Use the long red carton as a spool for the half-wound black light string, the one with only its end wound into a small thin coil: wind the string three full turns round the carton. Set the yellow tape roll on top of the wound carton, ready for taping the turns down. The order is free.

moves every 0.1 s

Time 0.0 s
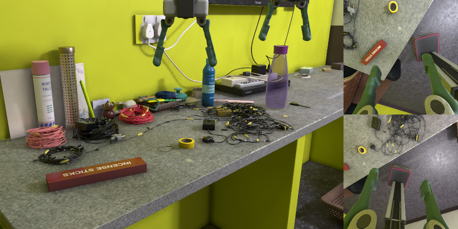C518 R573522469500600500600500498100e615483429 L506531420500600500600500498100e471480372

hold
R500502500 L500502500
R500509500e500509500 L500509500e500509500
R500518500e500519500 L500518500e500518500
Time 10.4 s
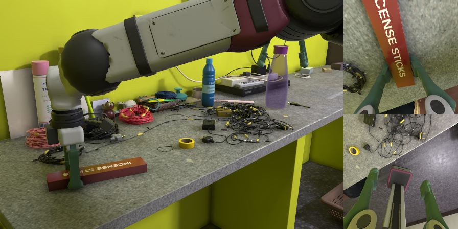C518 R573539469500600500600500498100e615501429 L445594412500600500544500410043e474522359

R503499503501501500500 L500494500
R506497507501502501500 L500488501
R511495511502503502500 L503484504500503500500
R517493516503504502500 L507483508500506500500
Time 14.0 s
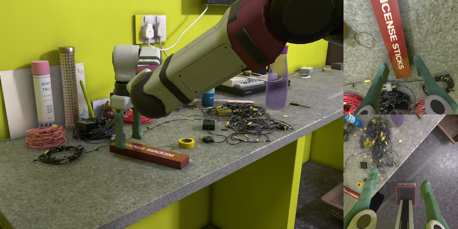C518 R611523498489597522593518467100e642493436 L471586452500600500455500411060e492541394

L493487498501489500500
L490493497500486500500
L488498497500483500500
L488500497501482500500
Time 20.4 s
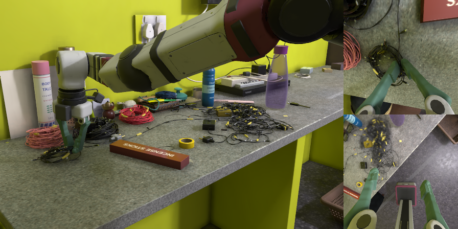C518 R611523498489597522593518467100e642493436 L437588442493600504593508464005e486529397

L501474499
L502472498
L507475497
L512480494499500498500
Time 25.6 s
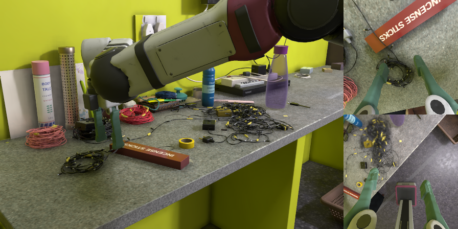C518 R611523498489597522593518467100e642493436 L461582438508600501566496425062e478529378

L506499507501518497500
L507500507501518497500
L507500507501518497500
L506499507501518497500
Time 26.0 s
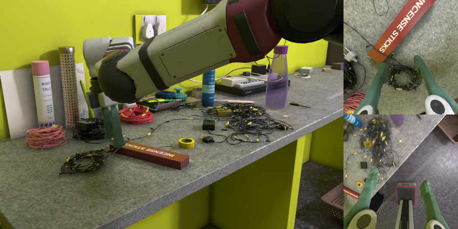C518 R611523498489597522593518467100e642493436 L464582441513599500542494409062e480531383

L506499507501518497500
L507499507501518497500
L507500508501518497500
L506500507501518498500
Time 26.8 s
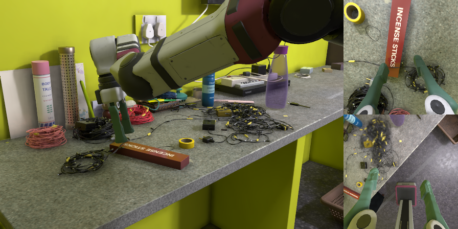C518 R611523498489597522593518467100e642493436 L470581448520598493486496401062e486533395

L506500507501518497500
L506499507501518497500
L506499506501517498500
L505499506501515498500
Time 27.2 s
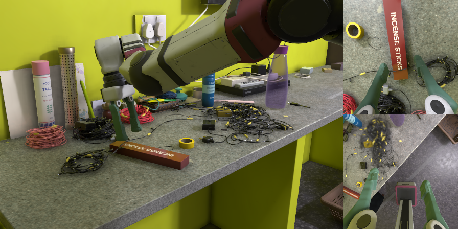C518 R611523498489597522593518467100e642493436 L472581451522597489460499408062e490532402

L504500504501511498500
L503500503501508499500
hold
L500499500500501500500
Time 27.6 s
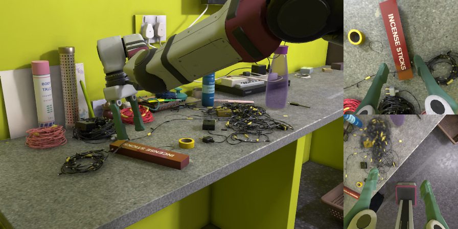C518 R611523498489597522593518467100e642493436 L473581452523597488451500413062e492532405

hold
hold
L501505500500500500493
L501511500500501500500
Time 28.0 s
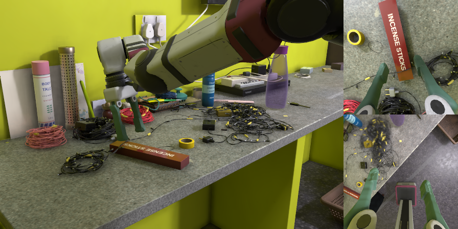C518 R611523498489597522593518467100e642493436 L473582452523597487451500413062e493532405

L501515500
L500517500500501501500
L500517499
L500516500
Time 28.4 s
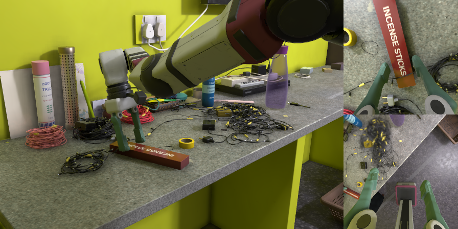C518 R611523498489597522593518467100e642493436 L474590451522597487450500414055e495534407

L500512500
L500508500
L500505500
hold
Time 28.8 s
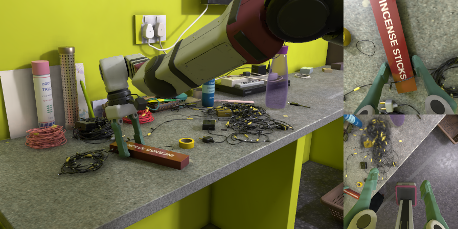C518 R611523498489597522593518467100e642493436 L474593452522597487450500414055e497535408

hold
L500500500500500500460
L500500500500500500460
L500500500500500500460
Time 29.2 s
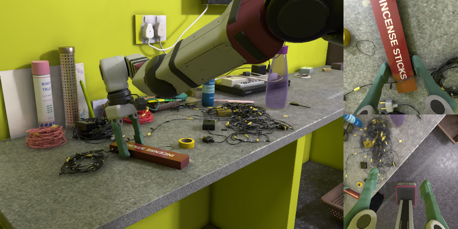C518 R611523498489597522593518467100e642493436 L474593452522597487450500414055e497535408

hold
L500500499500500500460
L500500500500500500460
L500500500500500500490
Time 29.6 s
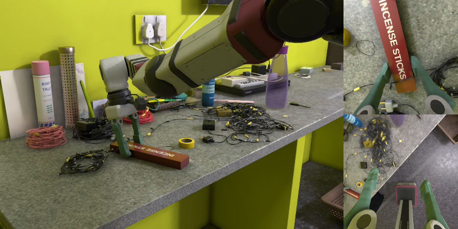C518 R611523498489597522593518467100e642493436 L474593452522597487450500414044e497535408

L500500500500500500490
L500500500500500500490
hold
hold
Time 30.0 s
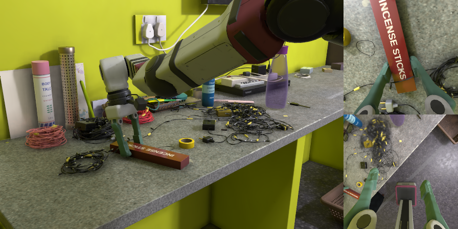C518 R611523498489597522593518467100e642493436 L474593452522597487449500414043e497535408

hold
hold
hold
L487481497503498495500
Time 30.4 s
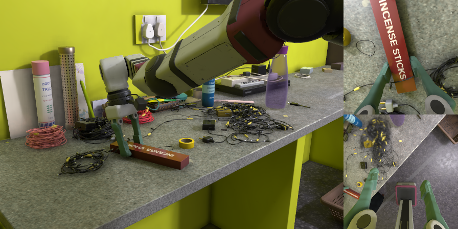C518 R611523498489597522593518467100e642493436 L473593452523596487450501414043e497535408

L475462494507496491500
L472453494510495490500
L475453496511494490500
L483452503512494491500
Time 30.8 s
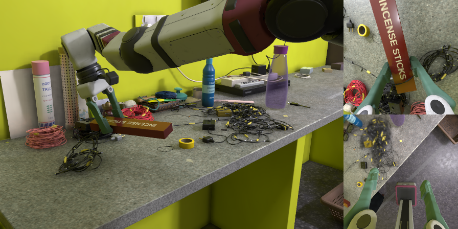C518 R611523498489597522593518467100e642493436 L461572450537593505459521411043e487522404

L490454511513494492500
L495459517511491492500
L498465520508487493500
L499475519503484496500
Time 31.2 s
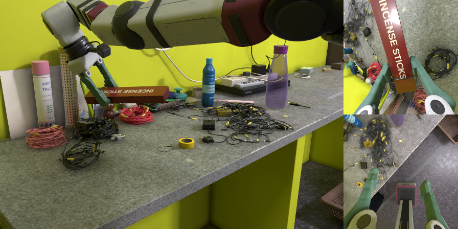C518 R611523498489597522593518467100e642493436 L459556457544587525476537410043e483511404

L499483516498483499500
L499488512494484500500
L499492508492484500500
L500495506491484500500
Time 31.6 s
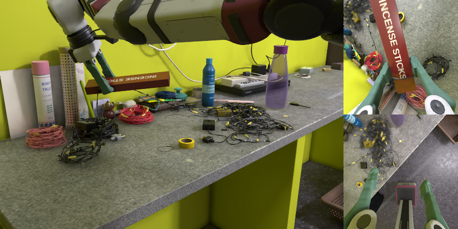C518 R611523498489597522593518467100e642493436 L459551462537589527500529404043e484508406

L501497505492484500500
L501498503492484500500
L501500501491484499500
L501500500491484497500
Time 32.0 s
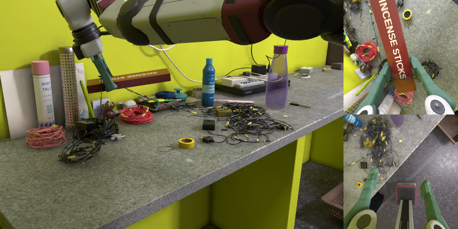C518 R611523498489597522593518467100e642493436 L459551463532592523525515404043e485509407

L502500500492484497500
L503501500492484498500
L502501499493485497500
L502501499493484496500
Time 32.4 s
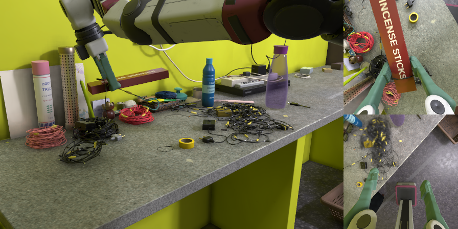C518 R611523498489597522593518467100e642493436 L460551463532593520548503412043e487509409

L503502499493483496500
L503502499493484496500
L502502499494485495500
L503502498495485494500
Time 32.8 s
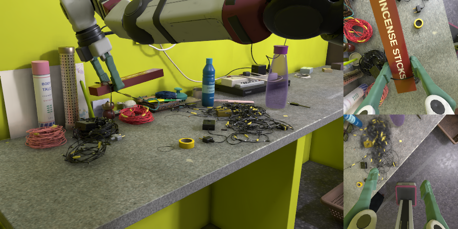C518 R611523498489597522593518467100e642493436 L461552463533592519568490427043e487509410

L503503498494484494500
L502504497494484494500
L503504498495485493500
L503504497496485493500
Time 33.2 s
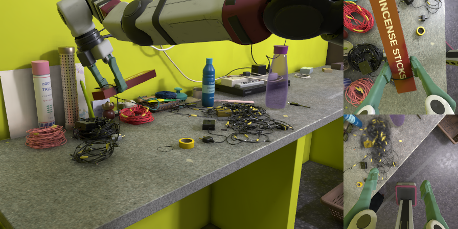C518 R611523498489597522593518467100e642493436 L462554462538590520582477447043e487509409

L502504497495485493500
L501505496494485493500
L502506497494484494500
L500508496492485497500
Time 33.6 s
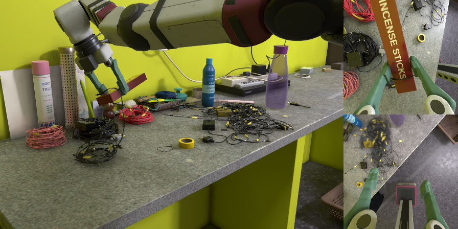C518 R611523498489597522593518467100e642493436 L462557461541589521589466471043e485511407

L499509496491486499500
L498509498489486502500
L497510498488488505500
L497510500488491509500
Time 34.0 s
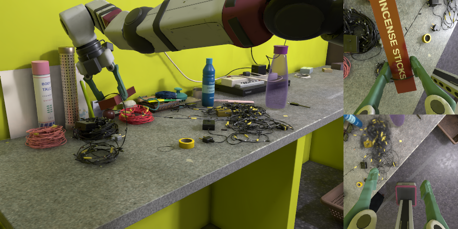C518 R611523498489597522593518467100e642493436 L461562460533593513594467495043e488513409

L496508501489493512500
L496505502490495514500
L496502503491497515500
L496499505492498516500
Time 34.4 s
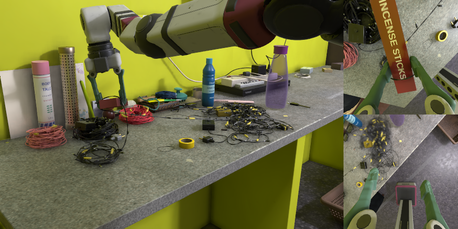C518 R611523498489597522593518467100e642493436 L459564461512599500599488506043e493516414

L496497506493499515500
L498497504496499509500
L500498502499500503500
hold
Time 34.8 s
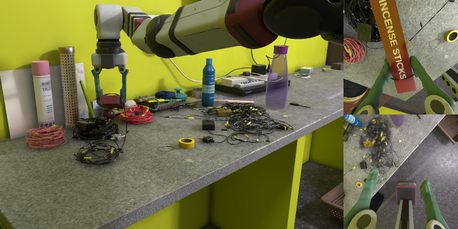C518 R611523499489597522593518467100e642493436 L459563463501600495600499507043e497516418

L499500499
L500499500500500501500
L500496503497499508500
L501493505494499514500
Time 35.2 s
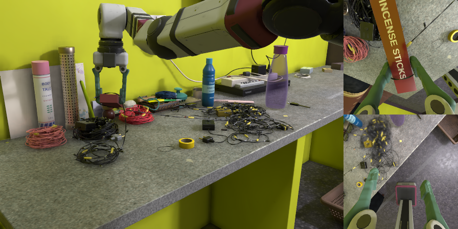C518 R611523498489597522593518467100e642493436 L458562463493599491599507508043e498517419

L502491507493500516500
R501500500 L502491506493500517500
L502492504493500517500
L502493504494500517500
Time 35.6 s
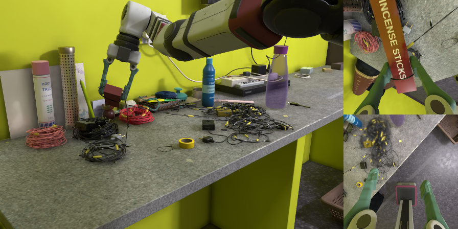C518 R611523498489597522593518467100e642493436 L459558466469593481594533506043e506519424

L503494502494501517500
L504495501494501517500
L504496500493501516500
L505496500493502516500
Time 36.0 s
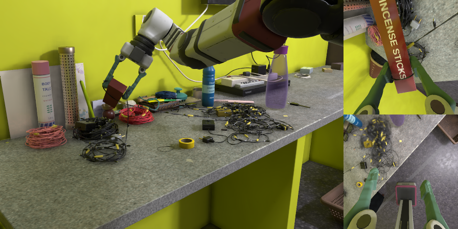C518 R611523498489597522593518467100e642493436 L461556466446580473583556499043e514523427

L506495500493503516500
L506494499493503517500
L506493498492504516500
L506493498491505515500
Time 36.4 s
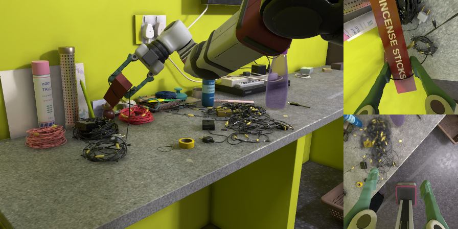C518 R611523498489597522593518467100e642493436 L463553466427561468567573487043e520529427

L506492499490506514500
L506492499489507512500
L506492499487509508500
L506492500486509505500
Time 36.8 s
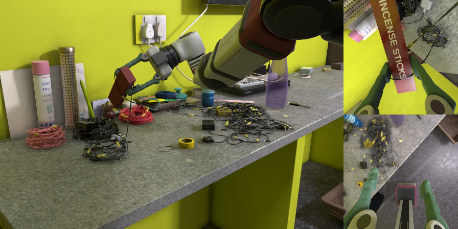C518 R611523498489597522593518467100e642493436 L466550466415543469552578466043e525535426

L504493500485508502500
L504495500485508499500
L503497500485508497500
L503497500485508497500
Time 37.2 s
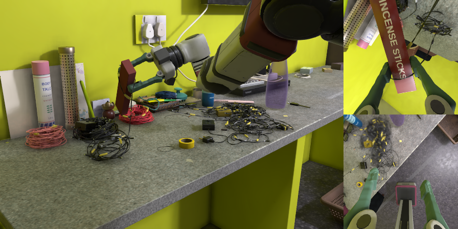C518 R611523498489597522593518467100e642493436 L468548466412538470548566442043e526537425

L503498500485508496500
L502499500484508496500
L502500500484507496500
L502501500485507495500
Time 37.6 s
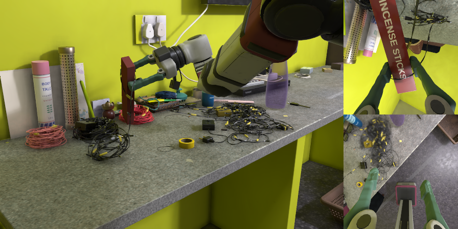C518 R611523498489597522593518467100e642493436 L469548467411537472544546423043e526538424

L501502501485507495500
L501503501485507495500
L501502501485508495500
L501501501485508495500
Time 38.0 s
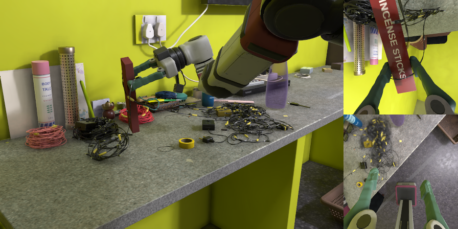C518 R611523498489597522593518467100e642493436 L469549467411538473537523410043e527539424

L501501502486508494500
L502500503486508493500
L502500503486508493500
L502500503486509493500
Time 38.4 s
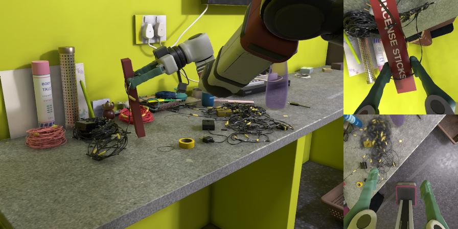C518 R611523498489597522593518467100e642493436 L470549468412542476526499404043e527538424

L502500503487509493500
L502501502487509493500
L503502503486509493500
L504503503486509493500
